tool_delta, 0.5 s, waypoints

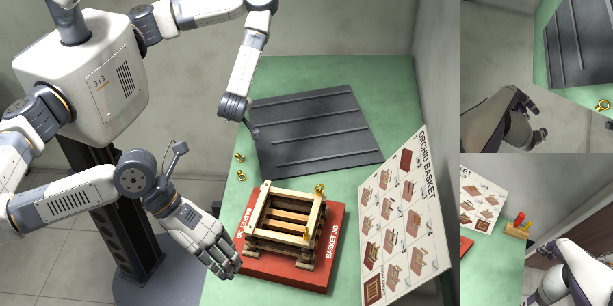R -135 768 513, 0 100 0, 87 0 -50, 96, tips 15 -12 123, 21 106 124, 4 106 125, -13 107 122, -28 104 102. L -117 988 1171, -50 75 44, -66 0 -75, 15, tips 15 -25 124, 15 -68 126, 6 -43 74, -10 -40 66, -21 -40 59. Base. Camera 1198, -9 70 71, 99 12 0

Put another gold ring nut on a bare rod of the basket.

R499502501500500500500 L612494642505504505501t500499500i499500500m500500499l500500500 B500500500
